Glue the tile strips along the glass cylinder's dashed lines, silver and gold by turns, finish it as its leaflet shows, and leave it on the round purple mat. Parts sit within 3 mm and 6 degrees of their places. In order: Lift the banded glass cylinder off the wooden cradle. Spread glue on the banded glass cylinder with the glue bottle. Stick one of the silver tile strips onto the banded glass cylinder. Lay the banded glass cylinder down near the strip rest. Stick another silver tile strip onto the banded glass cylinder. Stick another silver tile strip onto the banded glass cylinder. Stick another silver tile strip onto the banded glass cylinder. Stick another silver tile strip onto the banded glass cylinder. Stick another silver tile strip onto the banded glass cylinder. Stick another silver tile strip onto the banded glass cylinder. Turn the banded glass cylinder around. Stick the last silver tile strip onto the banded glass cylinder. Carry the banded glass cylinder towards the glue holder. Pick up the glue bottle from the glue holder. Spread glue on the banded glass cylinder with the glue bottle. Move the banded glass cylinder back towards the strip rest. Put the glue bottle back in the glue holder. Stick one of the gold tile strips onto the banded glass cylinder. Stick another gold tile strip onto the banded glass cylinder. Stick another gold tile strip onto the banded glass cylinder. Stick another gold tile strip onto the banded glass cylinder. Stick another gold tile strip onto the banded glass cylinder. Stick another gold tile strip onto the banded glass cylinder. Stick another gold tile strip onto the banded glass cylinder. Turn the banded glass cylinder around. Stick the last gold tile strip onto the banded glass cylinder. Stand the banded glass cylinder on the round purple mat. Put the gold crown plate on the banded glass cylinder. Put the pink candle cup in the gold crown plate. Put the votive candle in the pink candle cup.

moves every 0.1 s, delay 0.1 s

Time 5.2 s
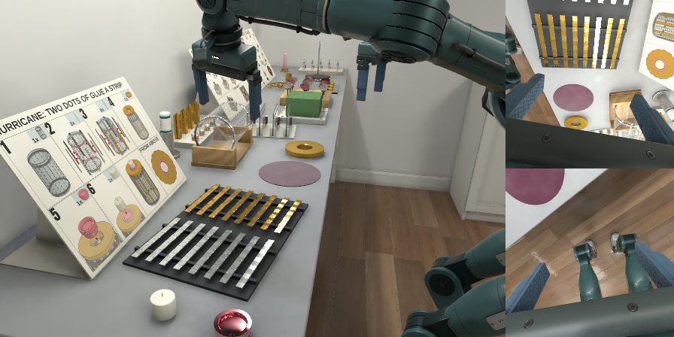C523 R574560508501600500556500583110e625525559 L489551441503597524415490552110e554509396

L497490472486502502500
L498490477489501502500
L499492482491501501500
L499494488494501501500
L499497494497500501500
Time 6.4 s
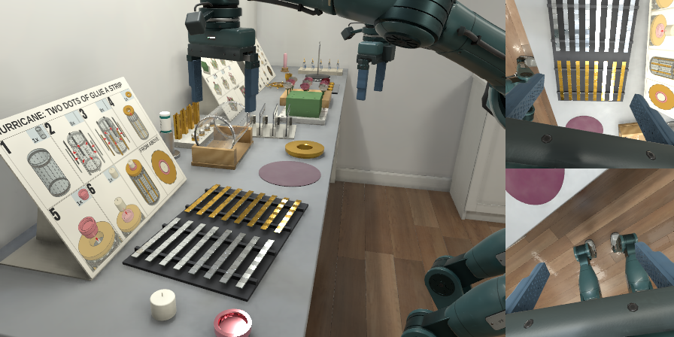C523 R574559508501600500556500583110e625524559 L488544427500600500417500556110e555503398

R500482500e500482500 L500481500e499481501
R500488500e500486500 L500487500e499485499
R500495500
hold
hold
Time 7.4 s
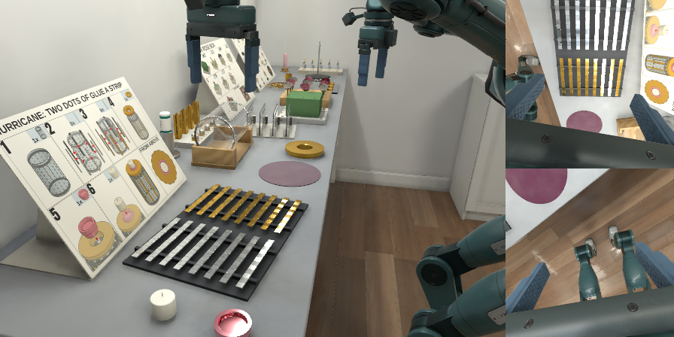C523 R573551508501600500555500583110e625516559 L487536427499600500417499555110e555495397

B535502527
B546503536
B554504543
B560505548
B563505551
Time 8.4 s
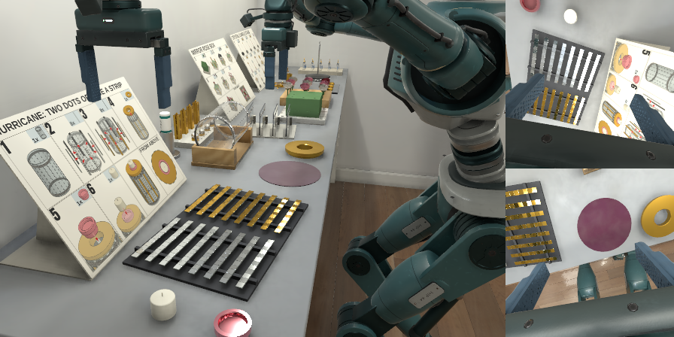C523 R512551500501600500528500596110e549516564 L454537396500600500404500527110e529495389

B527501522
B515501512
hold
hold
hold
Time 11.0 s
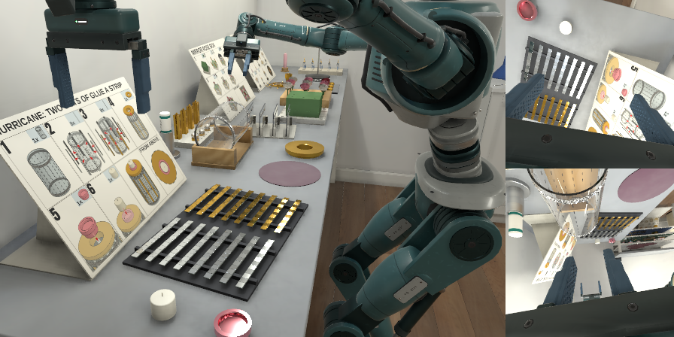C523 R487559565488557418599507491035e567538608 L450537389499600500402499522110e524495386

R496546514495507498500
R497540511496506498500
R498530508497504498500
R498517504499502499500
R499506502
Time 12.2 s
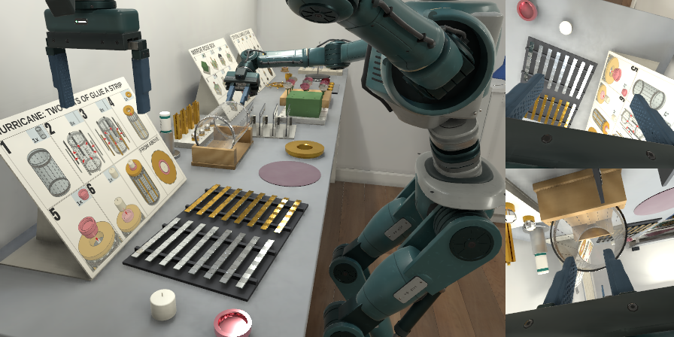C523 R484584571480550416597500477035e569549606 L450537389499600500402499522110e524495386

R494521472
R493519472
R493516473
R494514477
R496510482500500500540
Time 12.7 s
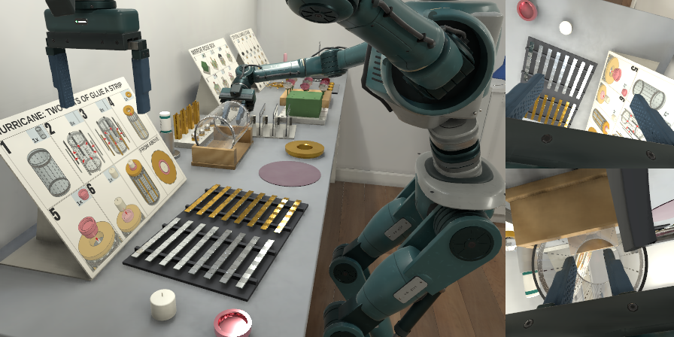C523 R481594557482550415598500478035e565554602 L450537389500600500402499522110e524495386

R498506490500500500540
R499503496500500500540
R500501500500500500540
R500500500500500500540
R500500500500500500540
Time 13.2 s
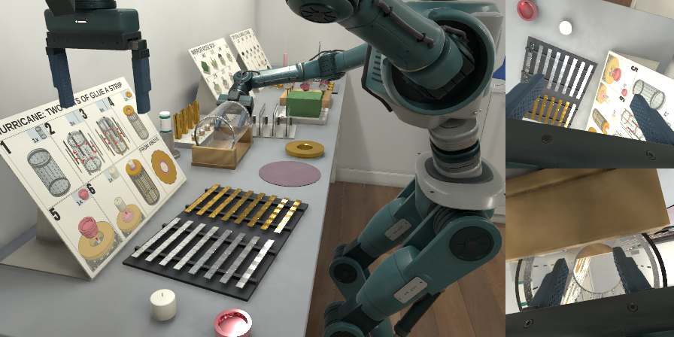C523 R480597551482550415598500479062e564556600 L450537389500600500402499522110e524495386

R500500500500500500540
R500501501500500500536
hold
hold
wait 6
R500492498
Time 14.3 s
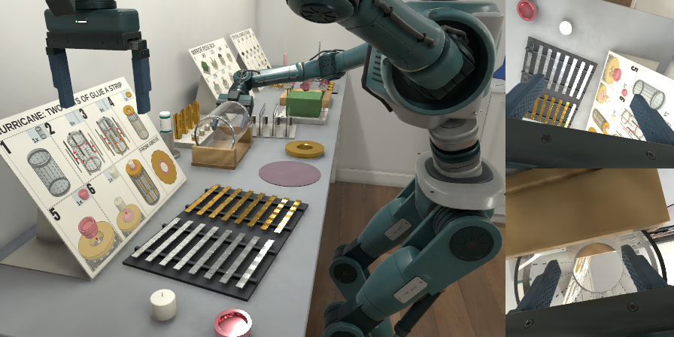C523 R480597551482550415598500479078e564556600 L450537389499600500402499522110e524495386

R499482495
R498473492501500501500
R498471491502500500500e498484505
R498471490504500499500
R497473490507500499500
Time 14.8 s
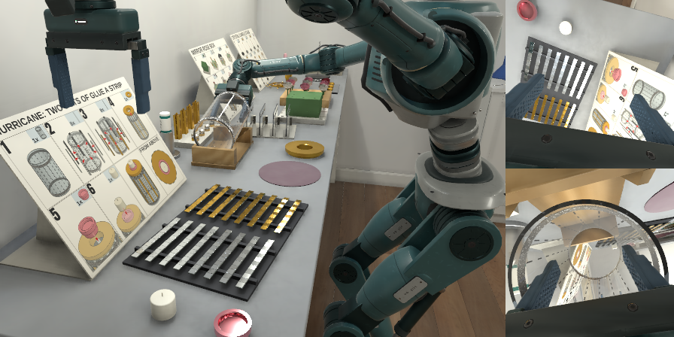C523 R479587547482553417598500478080e564552602 L450537389500600500402500522110e524495386

R497476488511500498500
R497478487514500497500
R497480487516500496500
R497483488517500496500
R498486491517500497500
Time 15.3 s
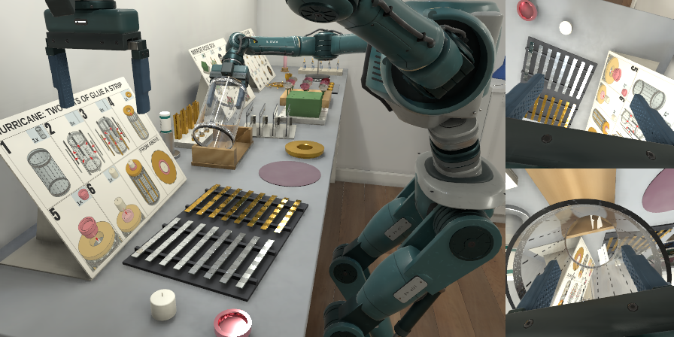C523 R478576541486573433598500478078e558540601 L450537389500600500402500522110e524495386

R499487494517500497500
R500488497516500496500
R500487499516500496500
R500488501517500496500
R501488501517500496500
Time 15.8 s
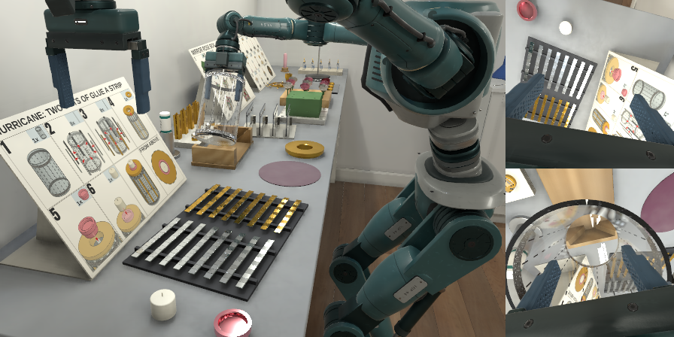C523 R477571539492592462598500478078e549528595 L450537389500600500402500522110e524495386

R502489502517500496500
R501488503517500497500
R501488504516500497500
R501489503515500497500
R501492502509500498500
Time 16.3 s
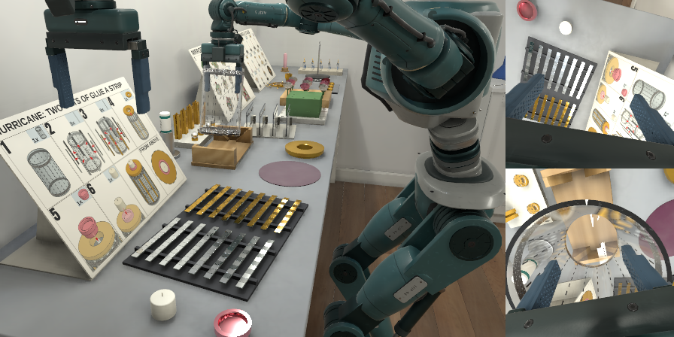C523 R478565541499600495598500478078e542517585 L450537389500600500402500522110e524495386

hold
hold
hold
hold
hold
hold
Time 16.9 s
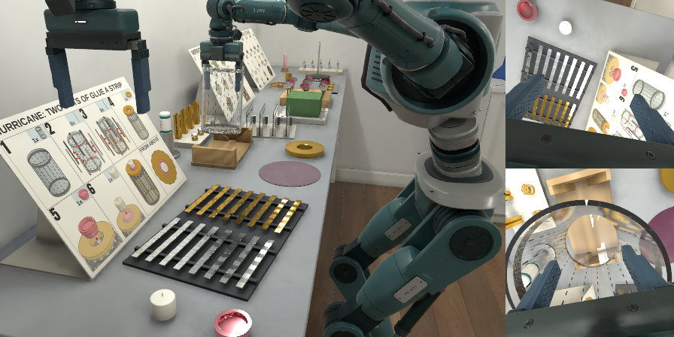C523 R478564541500600500598500479079e540515582 L450537389500600500402500522110e524495386

hold
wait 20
R500508498505500499500
R499517496510500498500
R499523496511500497500
R500524497509500498500
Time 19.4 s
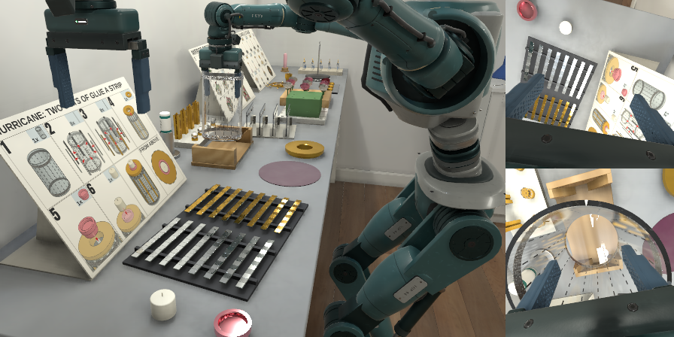C523 R478570540502600509598500479079e538516579 L450537389500600500402500522110e524495386

R501523498506500499500
R500520499
R500511499
R500502500
hold
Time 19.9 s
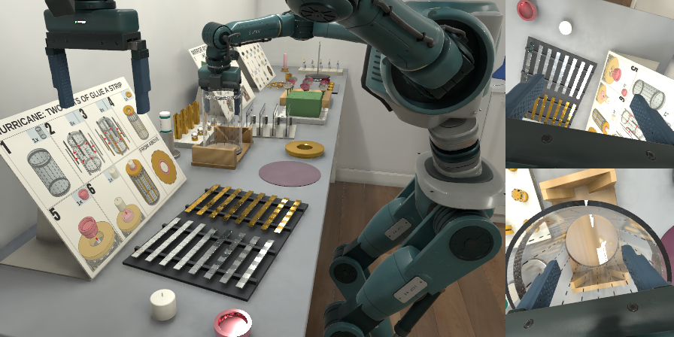C523 R478581539503599517598500479079e535520575 L450537390500600500402500522110e524495386

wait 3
R500498500
R500501500
R500503500
R501504500
R501507500
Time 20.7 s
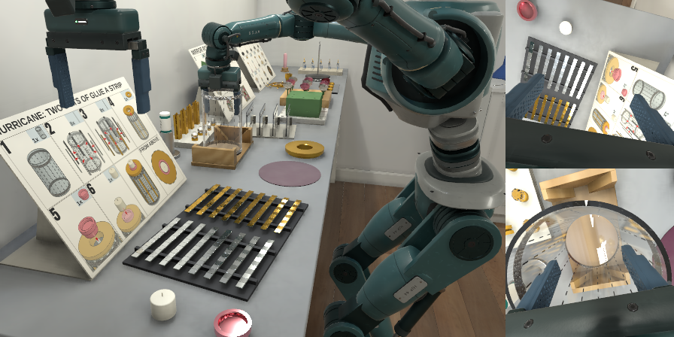C523 R477581539503599517598500479079e535521575 L450537389499600500402499522110e524495386

R500500500
R501500501
hold
hold
hold
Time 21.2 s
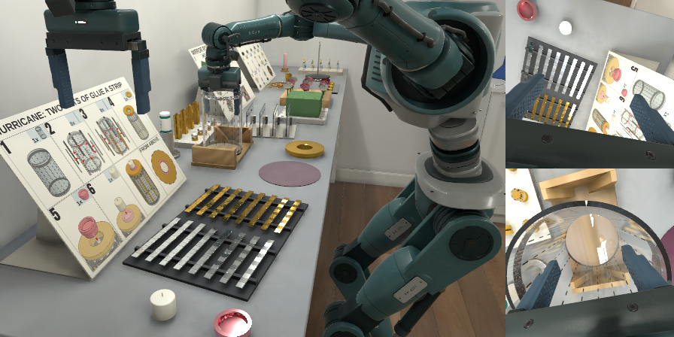C523 R477581539503599516598500479079e535521575 L450537389500600500402500522110e524495386

hold
R501500500500500500491
hold
hold
R501500499501500500503
R501500500500500500500
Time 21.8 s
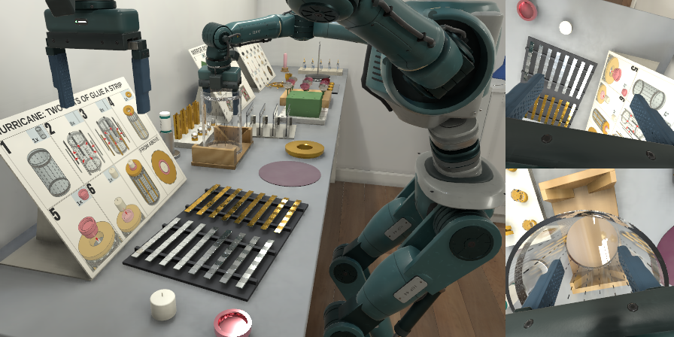C523 R478581540503599516598500479069e535521575 L450537389500600500402500522110e524495386

R500502500495500501500
R500504501491500502500
R501505501489500503500
R500505501489500503500
R500503501493500502500
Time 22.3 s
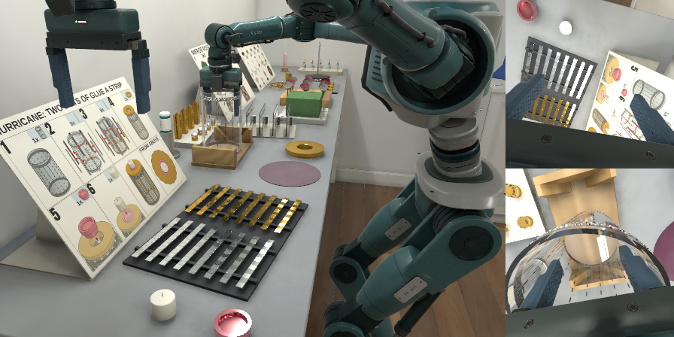C523 R478582540501600506598500478072e538523580 L450537389500600500402499522110e524495386

hold
hold
hold
R499501499
R498502497
R497503496
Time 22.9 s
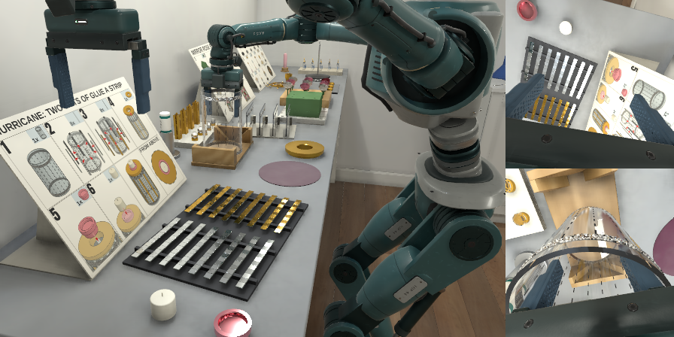C523 R478583540500600500598500478072e539524583 L450537389500600500402499522110e524495386

R498504497
R499505498
R500505499
R500505500
R500508500
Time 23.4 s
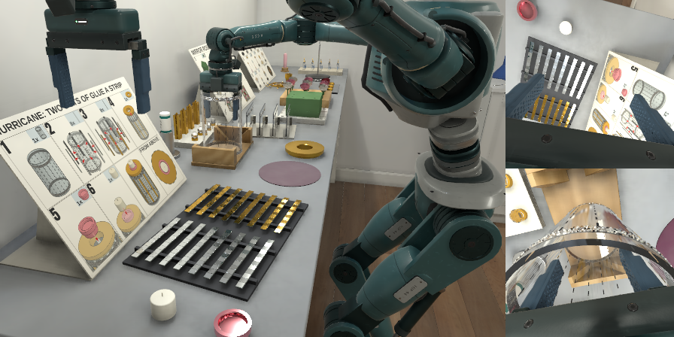C523 R477585538500600500598500478072e538525581 L450537389499600500402499522110e524495386

R500500500
hold
hold
hold
hold
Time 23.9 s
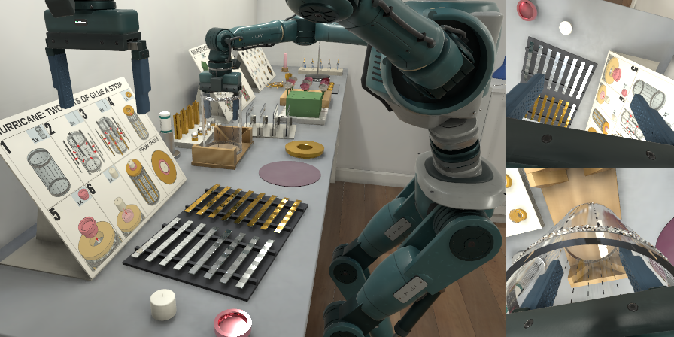C523 R477585538500600500598500478072e538525581 L450537389500600500402500522110e524495386

hold
R500501500500500500538
hold
hold
hold
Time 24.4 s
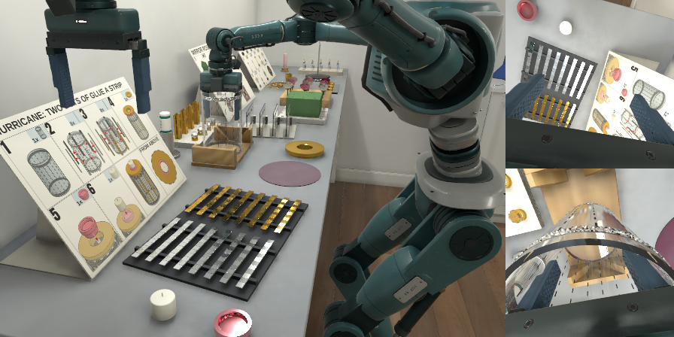C523 R477585538500600500598500478080e538525581 L450537389499600500402499522110e524495386

hold
R499500501
R499491501
R499480500
R499469499
R501465499
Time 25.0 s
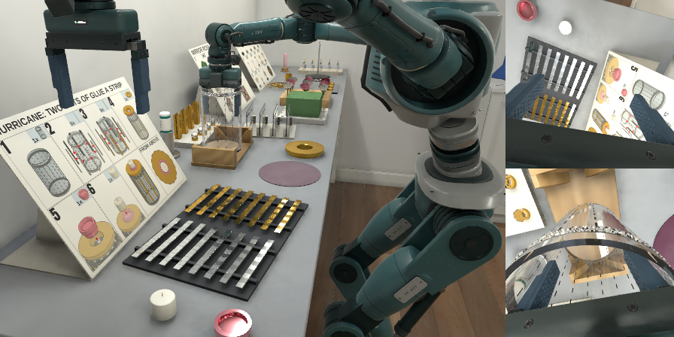C523 R477580539500600500598500478082e538524581 L450537390500600500402500522110e524495386

R500467499
R500472500
R500483500
hold
hold
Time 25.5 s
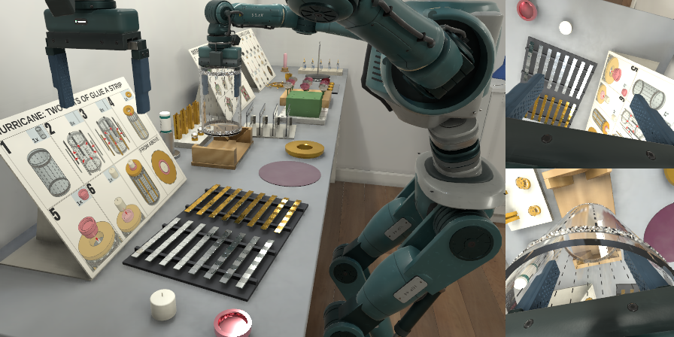C523 R477568539500600500598500478082e539517581 L450537389500600500402500522110e524495386

hold
hold
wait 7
R502495494500491500500
R504492487500482500500
R506489479500474500500
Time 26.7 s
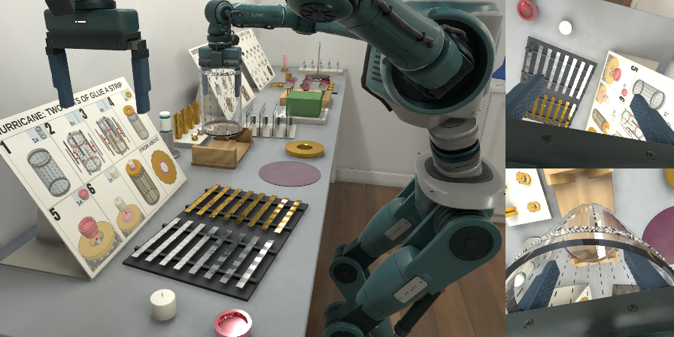C523 R477567537500600500599500487082e539517580 L450537390500600500402500522110e524495386

R506489476501468500500
R506488474501465500500
R507487473500465500500
R507487473500465500500
R507488474500464500500
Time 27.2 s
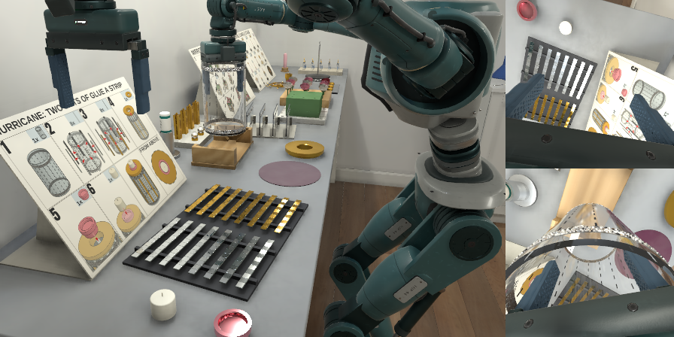C523 R481562524500600500589500546082e536515575 L450537389500600500402500522110e524495386

R507488474500464500500
R507487474500465500500
R507487473500465500500
R507487473500465500500
R507488474500465500500
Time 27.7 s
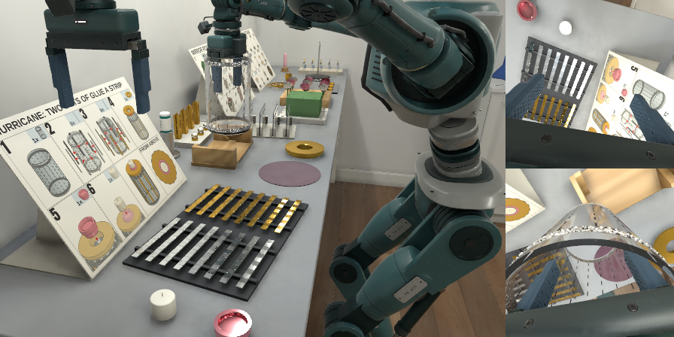C523 R484556510500600500540500591082e533513567 L450537389500600500402500522110e524495386

R506488475500466500500
R505490479500471500500
R505492484500479501500
R503495492500489501500
R501496497500496500500
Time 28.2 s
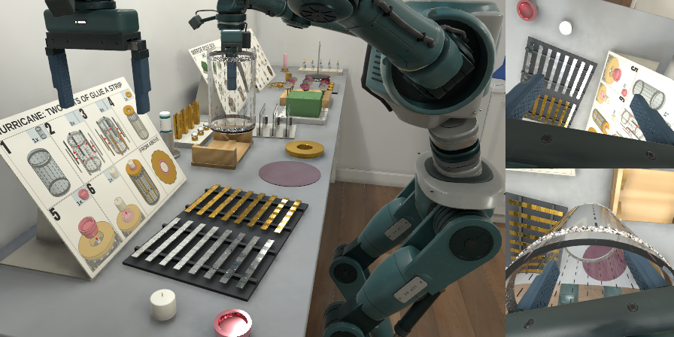C523 R487552499500600500490500599082e531511558 L450537389500600500402500522110e524495386

R500498500
hold
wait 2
B500499500
B501496500
B503492500
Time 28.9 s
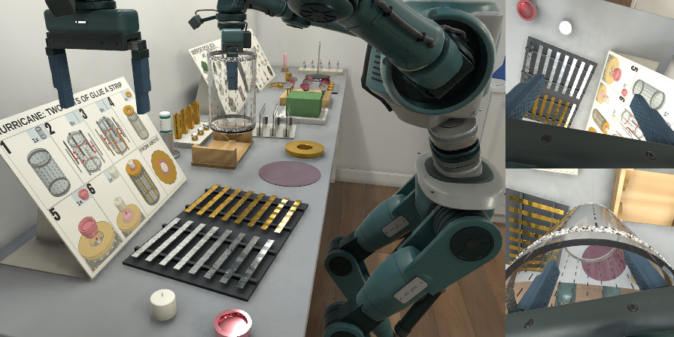C523 R487552499500600500488500599082e531511558 L450537390500600500402500522110e524495386

B505487500
B507482500
B508477501
B509473501
B510470501
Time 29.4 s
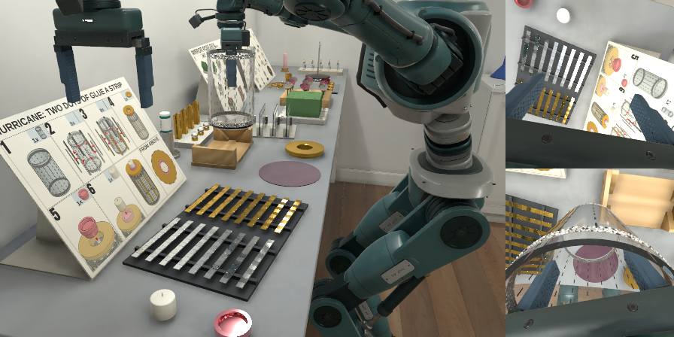C523 R486552508500600500488500599082e530511566 L449537399500600500402500522110e523495394

B512468500
B513466500
B513464501
B513463501
B513462501
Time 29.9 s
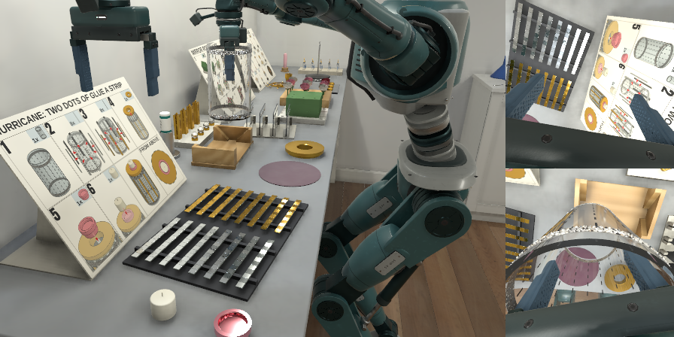C523 R484552527500600500488500599082e527511585 L446537418500600500402500522110e521495413

B513462500
B513463501
B513465501
B512467501
B510470500
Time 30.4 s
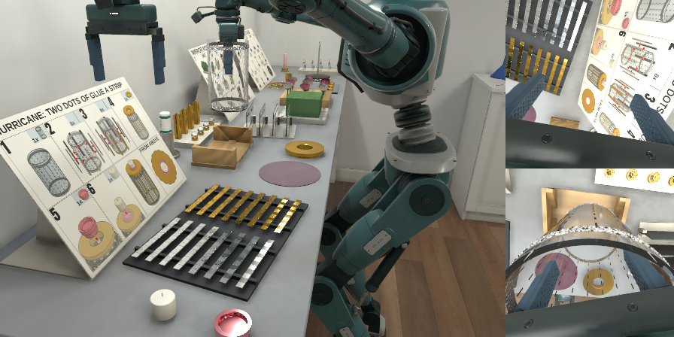C523 R481552548500600500488500599082e524511606 L444537438500600500402500521110e519495433

B509473500
B508476500
B507480501
B506485501
B504490500
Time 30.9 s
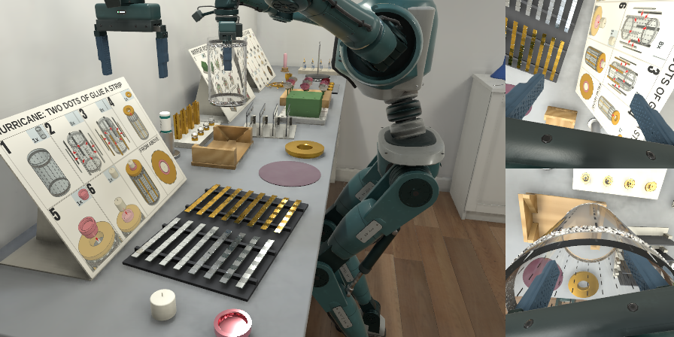C523 R480552561500600500488500599082e523511620 L443537452500600500402500521110e517495448

B502494500
hold
hold
hold
hold
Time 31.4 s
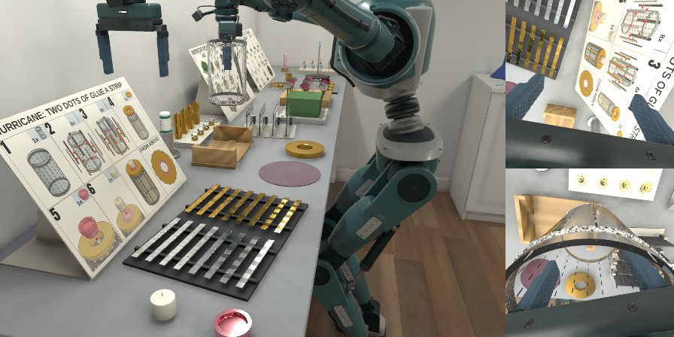C523 R479552563500600500488500599082e522511623 L443537454500600500402500521110e517495451

hold
R500500500
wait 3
R501497500
hold
hold
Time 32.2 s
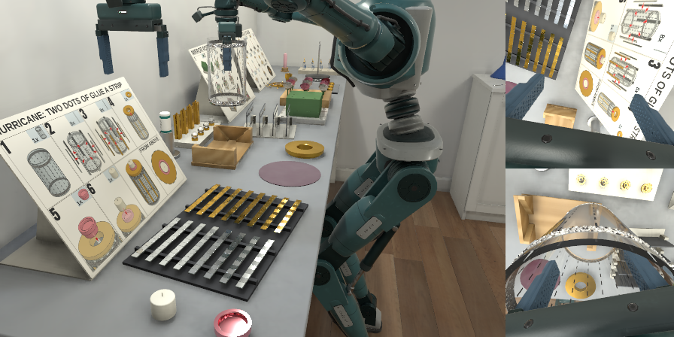C523 R479552563500600500488500599082e522511623 L443537454500600500402500521110e517495451

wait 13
R511493500501497506500 L500500513500499500460e498503501
R522487500502494514500 L499500527500498500460e495502504
R532477504502489521500 L498500542500496500460
R536468509501486524500 L498500553500495500460
R529460519498483521500 L497503559500495500462
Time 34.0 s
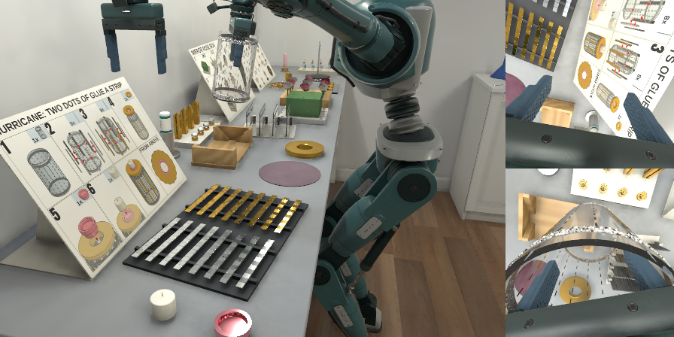C523 R487548564481598501479495598082e525507632 L442537464500600500402500518088e515495453

R518454528495481516500 L497507559500495500500
R503453536494481509500 L497513557500495500500
R493455539493482503500 L497517554500495500500e488500526
R487457541491483499500 L497521550501496500500e488501526
R485460540488484497500 L497525547500496500500
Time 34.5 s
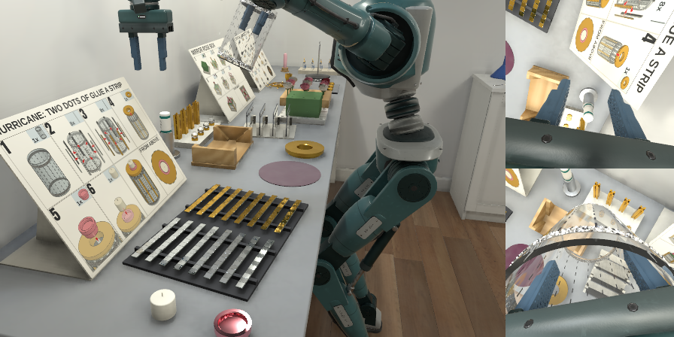C523 R494525579460590481450496586082e539504655 L439542495500600500400500508050e508494466

R484471531482486493500 L498529544500496500500
R484486519476489488500 L498532541501497501500
R486507500473495484500 L498533538501497501500
R490525482472500481500 L498533537500497500500
R494536471474503479500 L498533538500497500500
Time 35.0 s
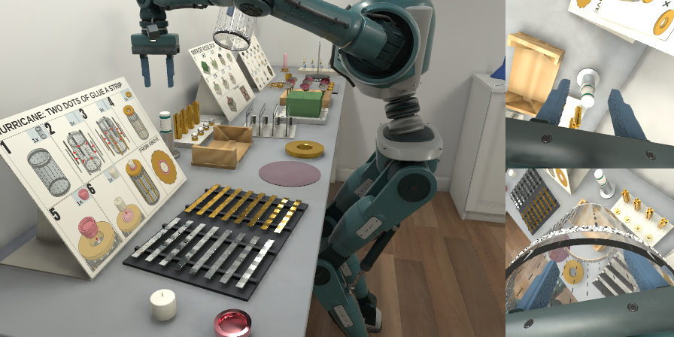C523 R486515592484580442435536567082e542514661 L438557519500600500400500502050e501499479

R496538468476505479500 L498533537501497500500
R497538466477506479500 L498528531501497500500
R496538466477506478500 L499521523
R496539467476506478500e501545491 L500511513500499501500
R495539468476505479500
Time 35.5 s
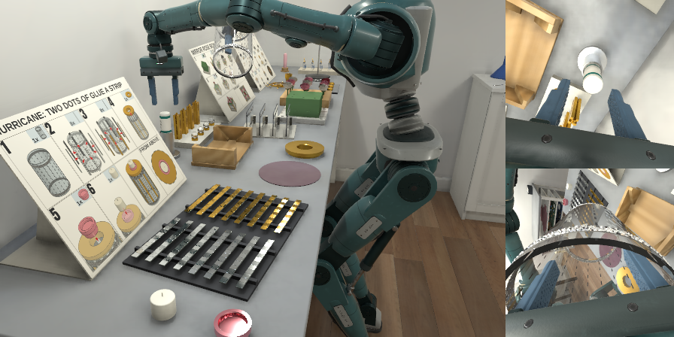C523 R483536575504548413465583544082e540539659 L436573536501600500400501496050e497508493

R495538468477505479500 L500499500
R495535469478505480500
R496529475481504483500
R497522482485503487500
R498510490492502493500
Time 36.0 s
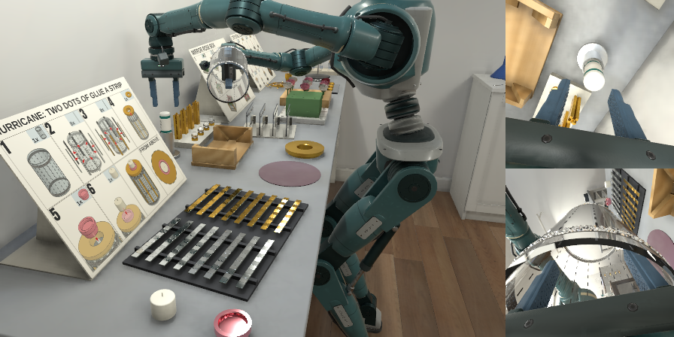C523 R481556559506508400503600508082e542563649 L436574537500600500400500496050e497509494

R500502496
R501498500499500500500
hold
hold
hold
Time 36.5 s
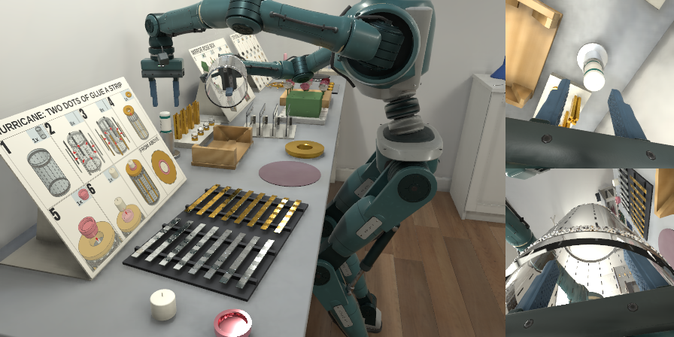C523 R480560556504501400509600502082e543567647 L436574537500600500400500496050e497509494

hold
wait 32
L498506498
L496514496
L497522497
L499525499e497510504
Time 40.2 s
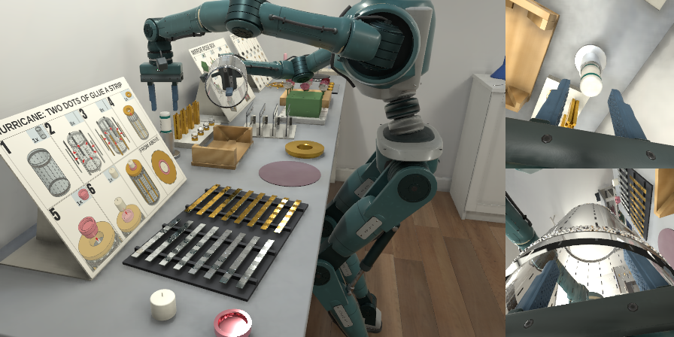C523 R480560556504502400509600502082e543567647 L435578536500600500400500496050e496510494

L500523500
L500518500
L500510500
L500503500
hold
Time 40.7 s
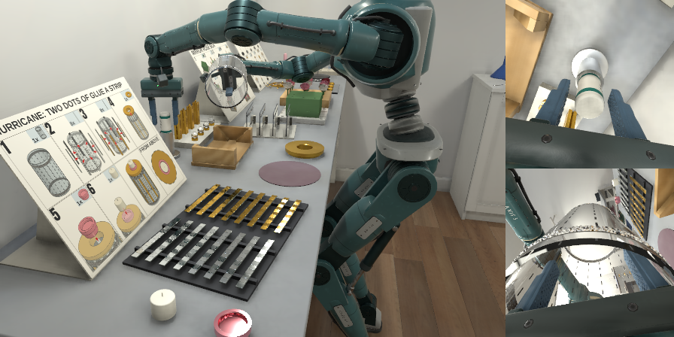C523 R480560556504502400509600502082e543567647 L435587536500600500400500496050e495515495

L501500500500500500477
hold
hold
L500499500
hold
hold
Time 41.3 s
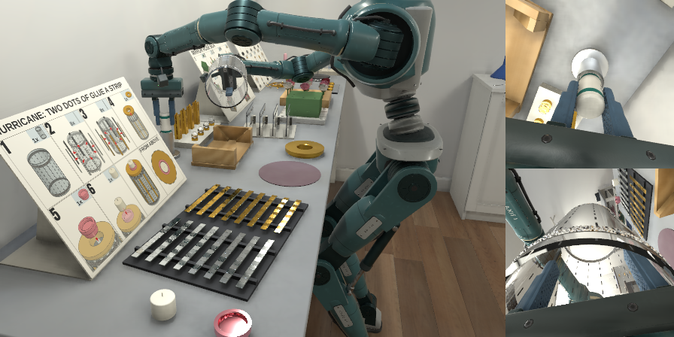C523 R480560556504502400509600502082e543567647 L435587536500600500400500496029e495515495

hold
L500499500500500500496
hold
hold
L501500500
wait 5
L500499500
hold
hold
hold
hold
L501487500
